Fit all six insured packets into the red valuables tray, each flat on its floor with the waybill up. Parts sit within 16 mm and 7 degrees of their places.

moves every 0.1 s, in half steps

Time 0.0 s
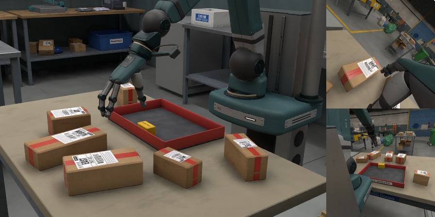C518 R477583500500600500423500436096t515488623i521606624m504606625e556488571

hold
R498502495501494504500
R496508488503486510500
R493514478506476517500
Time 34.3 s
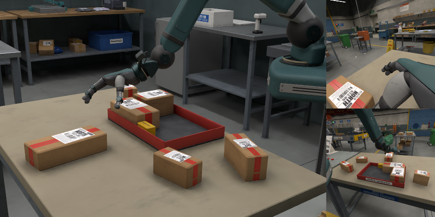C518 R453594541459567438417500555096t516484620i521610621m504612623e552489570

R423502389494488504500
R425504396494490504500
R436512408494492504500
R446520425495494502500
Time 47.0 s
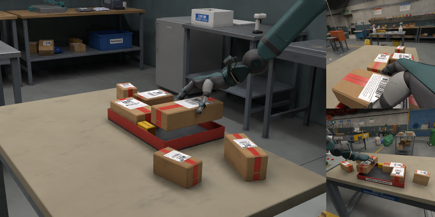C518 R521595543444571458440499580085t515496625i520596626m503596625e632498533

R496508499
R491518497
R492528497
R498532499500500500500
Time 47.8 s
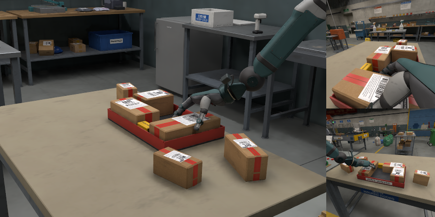C518 R520609543444571458440500580085t514496625i520596626m503596625e627507533

R502512501
R502502501
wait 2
Rt501510502i500492501m500495500
Rt499500500i499500500m500499500
R502498501t500498500i500502500m500502500
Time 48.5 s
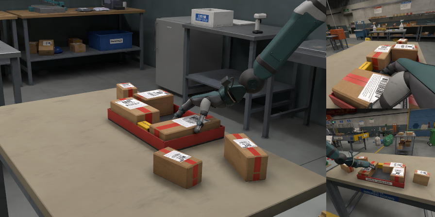C518 R520610542444571458440500580088t515494625i520597626m503597625e627509533

R502494501t500497499i500500501m500504500
R502478501t500493497i501509497m500513498
R501460498500500500500t501481491i501524488m501525490
R496450475499496502500t503478489i501523488m501519491
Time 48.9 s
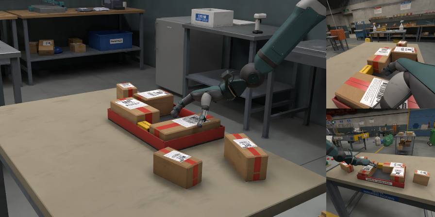C518 R520604542444571458439500580096t515482620i521612620m504614621e628506533

R491452443499492502500t501484491
R485468407497488503500t498494495i500505496m500505496
R481486382496486505500t498499499m500503498
R479498371493484506500t499500500
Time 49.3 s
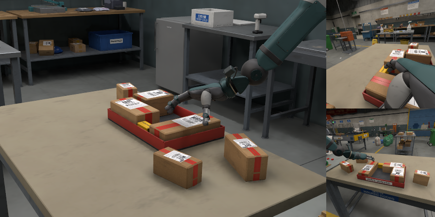C518 R517598522446568451432500574096t515472614i521622614m504622615e629502525

R478500368493484506500
R479500371493484506500
R481502376494484504500
R483502389494486504500
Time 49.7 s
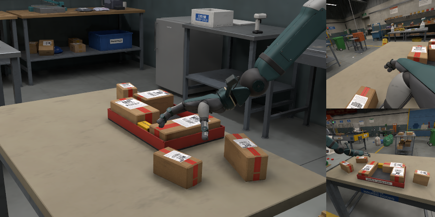C518 R513599495450564442424500565096t515472614i521622613m504623615e627506515

R485502407496488505500
R489500430497492503500
R494500451497494503500
R497498473
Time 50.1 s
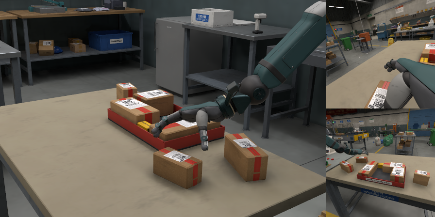C518 R511599481452562438421500561096t515472614i521622613m504623615e625510508

R499498491
hold
hold
R500518500
R500538500
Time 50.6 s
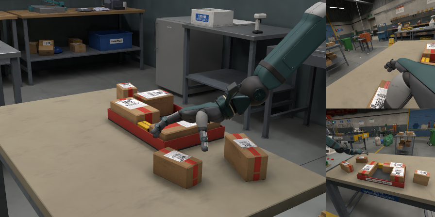C518 R511600481452562438421500561096t515472614i521622613m504623615e625512508

R500552500
R500552500
R502546501
R500536500
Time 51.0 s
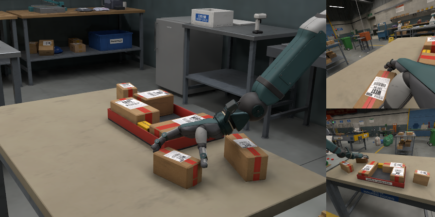C518 R511610481452562438421500561096t516471614i521622613m504623615e623519507

R500520500
Rt496500500
R499510504t494500500
Rt493501500
Rt494505503i500495504m500495504
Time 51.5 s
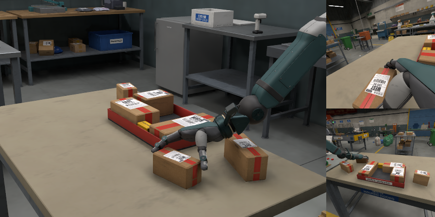C518 R511612480452562437421501561096t520470613i521622613m504623615e622520507

Rt495509506i500490507
Ri500495504m500495504
Rt496503502i500499500m500494504
R497510503502498501500t496501499i499496502m500499500
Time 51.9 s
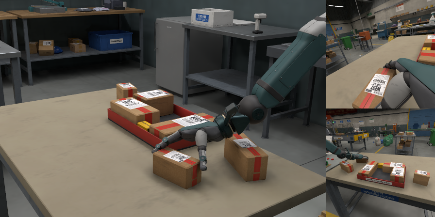C518 R511612480452562437421501561096t519472615i522619617m504617620e622520507

R497508503510494495500t496504501i499492503m500498500
R497506503519490488500t495509503i499490504m500498499
R496504501530482483500t494506503i500493503
R496504501535476479500t494502501i500496502m500500499
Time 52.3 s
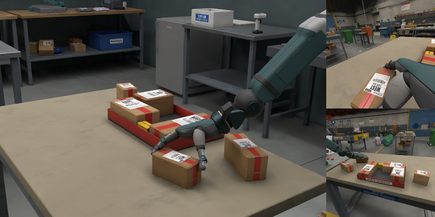C518 R511612481462573443417500555096t520476616i522616618m504615619e622520507

R496502499540470478500m500501500
R497502497542466479500t496500500
R496502492540462483500
R498502493539460487500t499500499i499495502
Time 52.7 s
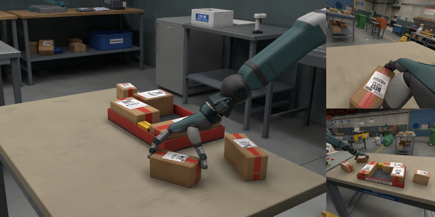C518 R510613481485591460406499535096t517476616i522616618m504616619e622522507

R498502493538458488500
R500502494537458492500t501500500i499495502
R501502492534456495500
R501502492533456497500
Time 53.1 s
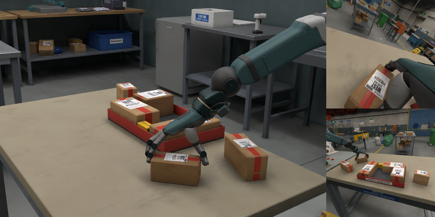C518 R510613481498599483400499505096t518475616i521616618m504616619e621528506

R503504492529462498500
R502504494522470499500
R503504497513482500500
Rt499502501m500499500
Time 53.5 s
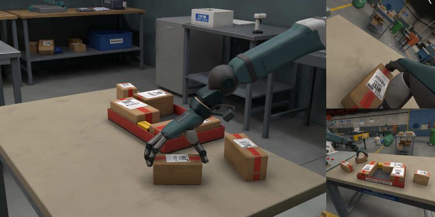C518 R510613481499600499401499484096t519475616i520616618m504616619e621530505

Ri500494503
Rt499506502i500492504m500497501
Rt498504502i500493504
Rt500501500i500498501m500500501
R503502499499500497500t499497499i500501499m500503499
R502500494494508498500
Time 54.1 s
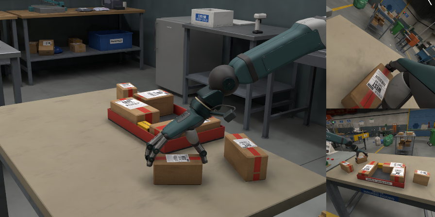C518 R511613481499600499401499484096t518477616i520617617m504615620e621530505

R501496492487516500500t500498499
R502492490482520502500t501499499
R503490491484520503500
R502492494489512500500i501499500m500501499
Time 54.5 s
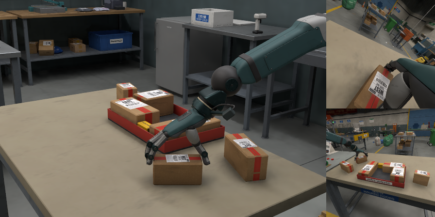C518 R511612478497599488400497497096t518475615i520617617m504617619e621527504

Rt498500501i501500500m500502499
Ri501501500
Rt498500500
Rt499502501i501496503m500496503
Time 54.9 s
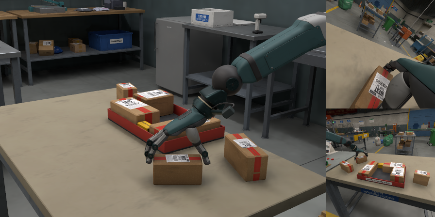C518 R511611478498599486400497499096t516475616i521618617m504618618e621526504

Rt499506503i501494503
R500498500t499505503i500494504m500495503
Rt500504502i500499500m500495503
R501500498t500498499i500501500m500495503
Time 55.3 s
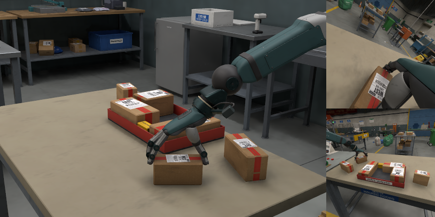C518 R511611478497599486400497499096t515478618i521615619m504613622e621526504

R501502498t500499499i500498501m500501500
Rt500506503i500492504m500498500
Rt500516505i500486505m500495500
Rt501523507i499483505m500492501
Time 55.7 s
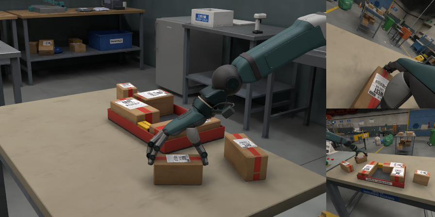C518 R511611478497599486400497499096t515480619i521613620m504611622e621527504

R500500500
R500494500i499483505m500492502
R500478500t500520505
R500456500
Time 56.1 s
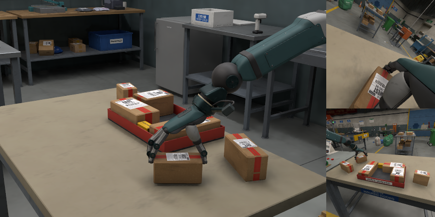C518 R511608478498599486400497499096t516482620i521612621m504611622e621526504

R504428499
R511412498
R539416493500498500500t499517504m500491501
R568434489500496500500
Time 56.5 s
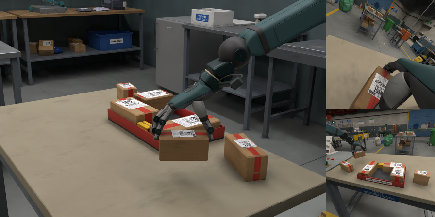C518 R516592477497599486400497498096t516483620i521612620m504611622e626512504

R592458482500494500500
R603478480501494498500
R598492483501494498500
R587498483501494498500
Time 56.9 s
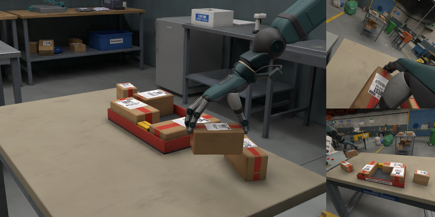C518 R536588474497599486400496494096t516483620i521612620m504611622e637491504

R567500486501494498500
R548500490
R526500493
Rt499516504i500482505
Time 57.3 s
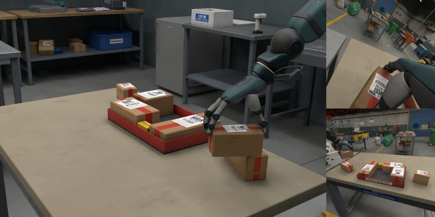C518 R545588472498599486400497492096t516483620i521612620m504611622e643485504

R501498498
hold
hold
B503500501
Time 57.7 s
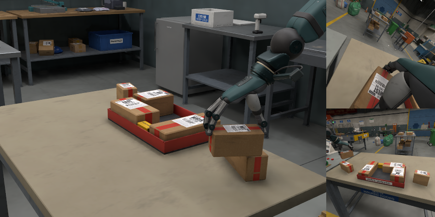C518 R545588472498599486400497492096t515482620i522612621m504611622e643485503

B509500503
B516500506
B523500508
B529500510
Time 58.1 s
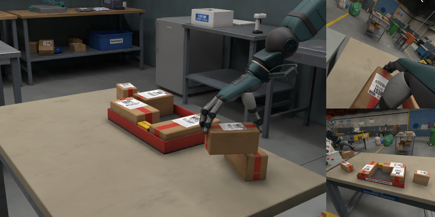C518 R542588476499599486401497490096t515482620i522612621m504611622e640485508

Rt498516504m500490502 B535500513
B541501515
B546501517
B551501517
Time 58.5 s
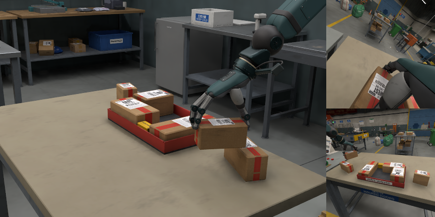C518 R536588484499599486401497485096t515482620i522612621m504611622e633485520

B556501519
Rt500515504i499483505 B561501521
R500500500 B564501523
B568502524
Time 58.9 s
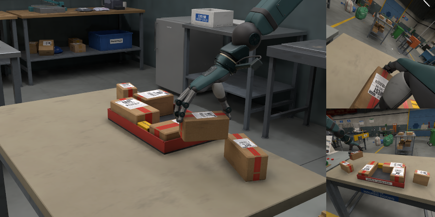C518 R527588497500599486402497479096t515482620i521612621m504611623e622485538

B570502526
R500498500 B573502525
B574502525
B575502526
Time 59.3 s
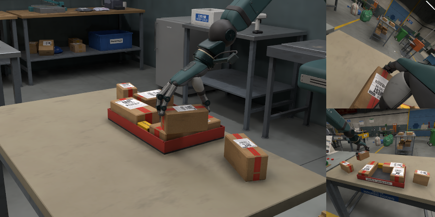C518 R514588510501599486404497471096t515482620i521612621m504611623e606485559

B575502526
B575502526
B574502526
B572502525
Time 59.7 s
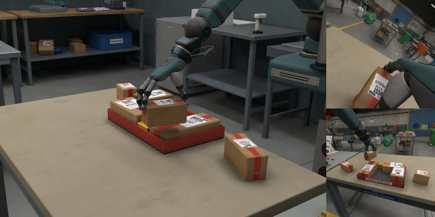C518 R501588523503599486407497464096t515482620i521612621m504611623e588485579

Rt499514503 B570502524
B568502523
B565501522
B561501521
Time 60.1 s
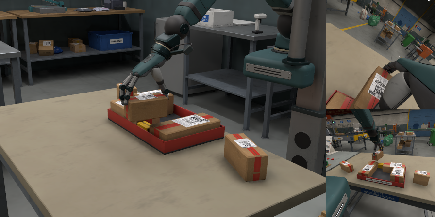C518 R487588534503599486409497458096t515483620i521612621m504611623e571485596

B556501520
B552501519
R502498501 B547501517
R499498502 B541501515
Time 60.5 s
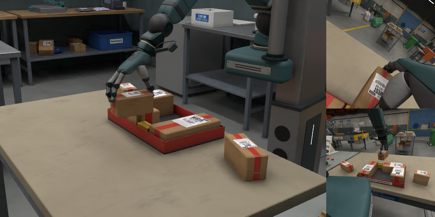C518 R478588542504599487412497452096t515483620i521612621m504611623e556485608

Rt499513503i499482505m501489502 B535501512
B529501509
B523500507
B516500504
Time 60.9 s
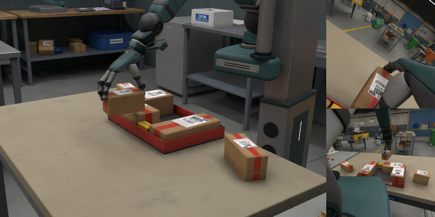C518 R471588546505599487413497450096t515483620i521612621m505611623e548485615

B510500504
hold
hold
hold
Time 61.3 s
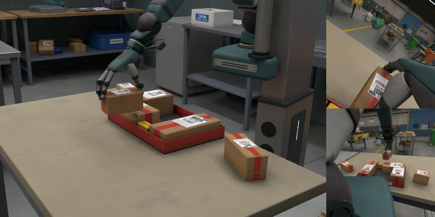C518 R470588546505599487413497450096t515483620i521612621m505611623e546485617

hold
hold
R519498507 B500500500
R540496513500498500500
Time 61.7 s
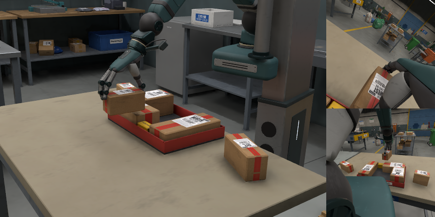C518 R473588547505599487414497450096t515483620i521612621m505611623e547484617

R563496521499496502500
R576500526498496499500
R588502528498496499500
R594502528498494499500
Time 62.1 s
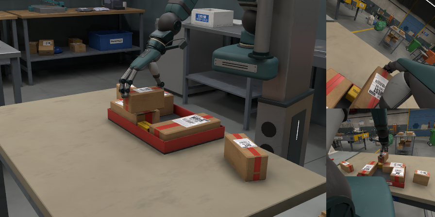C518 R489588552504599485415496447096t515483620i521612621m505611623e554477621

R588502528498494499500
R577502524500494500500
R560502517501494498500t499512503i499481505m500488502
R543502511
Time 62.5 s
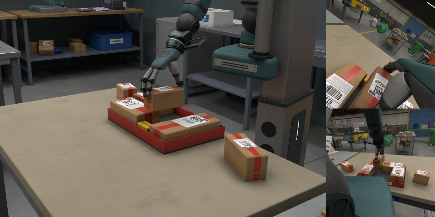C518 R504588557505599485418495444096t515482620i521612621m504610623e562471624

R524500504
hold
hold
R501498498500500500500
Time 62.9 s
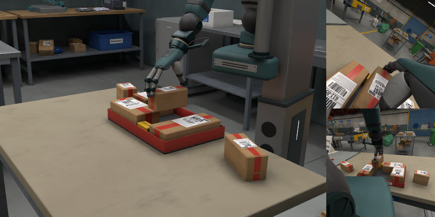C518 R506589558506599485418496443096t516482620i521611621m504610623e563470625

R501500498
R501508496
R501520492500498500500
R501528492
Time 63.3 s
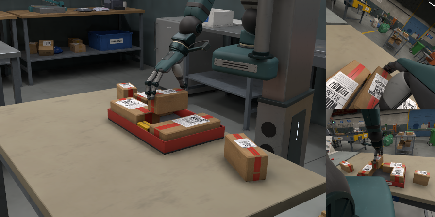C518 R506592556506599485418496443096t516482620i521611621m504610623e562471623

R501534496
R502542501
R499550502
R498554499
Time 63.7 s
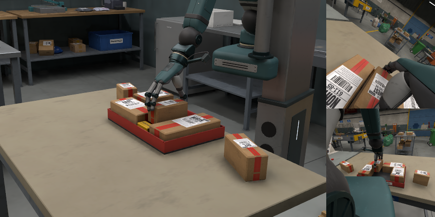C518 R506601556506599485418496442096t516482620i521611621m504610623e558476619

R497552497
R497540497
R496528499
R498514499
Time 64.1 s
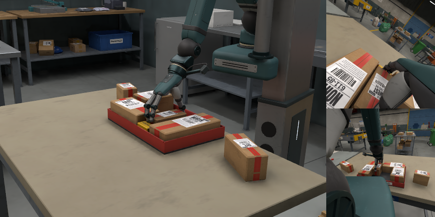C518 R505609555506599485418496442096t516482620i521611621m504610623e553481614

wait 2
Rt499507502i500491503m500495501
R500500500t499500500i500500501m500500501
R500498500t500498499i500502499m500502499
R501494498t500496497i500503497m500504497
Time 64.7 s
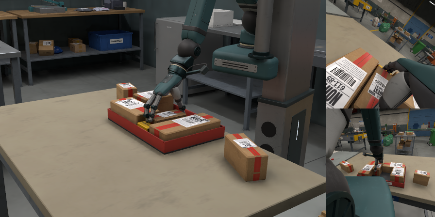C518 R505609556506599485418496443096t516480619i521615620m504612623e553482614

R503480499t501493496i500506495m500506495
R499464502t504492495i500507494m500508494
R483450505499508497500t498495497i500504497
R461446507496516494500t498499499m500503498
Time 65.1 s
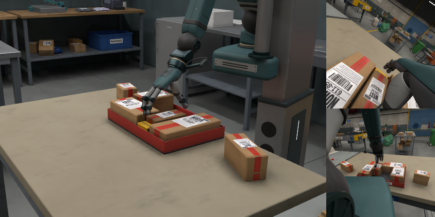C518 R504602556506599484417496444096t518472614i521620615m504620617e555478617

R443460511495522492500
R434478512493524491500
R441492510494522493500
R456496510496516494500
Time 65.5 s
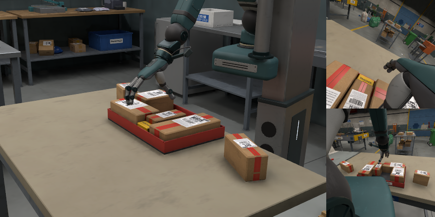C518 R492597557509597478409499458096t516473615i521620615m504620616e553478620

R476498506
R490498503498504499500
hold
hold
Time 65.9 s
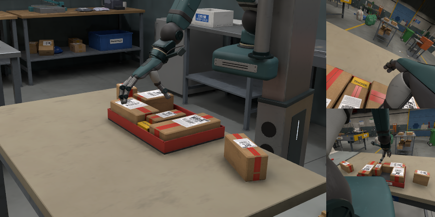C518 R489596558510597477407500462096t516473615i521620615m504620616e552478621

hold
hold
B498500500
B492500498
R502500501 B483500496
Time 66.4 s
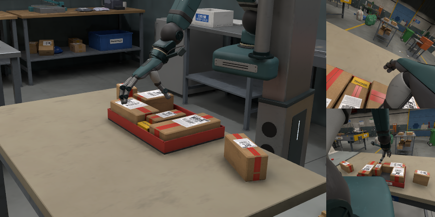C518 R489596558510597477407500463096t516473615i521620615m504620616e552478620

B473500495
B464500494
B456500492
B450500489
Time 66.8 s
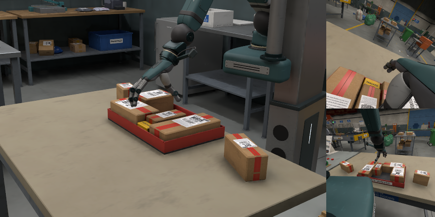C518 R498596550509597477407500464096t516473615i521620615m504620616e563478612

B444501488
B438501487
B433501487
B430501487
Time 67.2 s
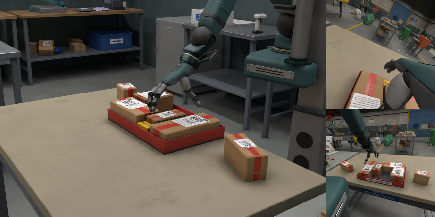C518 R514596537508597476405500468096t516473615i521620615m504620616e580478596

B428501486
B428501486
B429501486
B431501486
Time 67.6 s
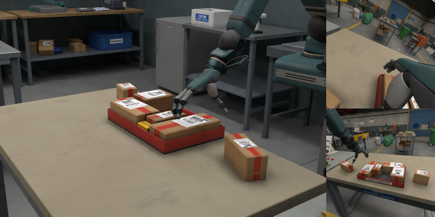C518 R532596521507597476404500472096t516473615i521620615m504620616e601478577

B434501487
B438501488
B443501489
B450500490
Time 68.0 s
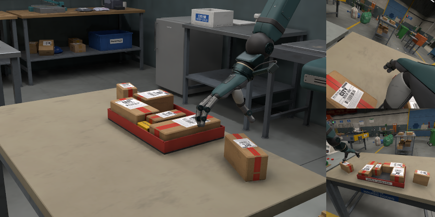C518 R547596506506597476403500476096t516473615i521620615m504620616e618478559

B458500492
B466500493
B474500494
B483500496
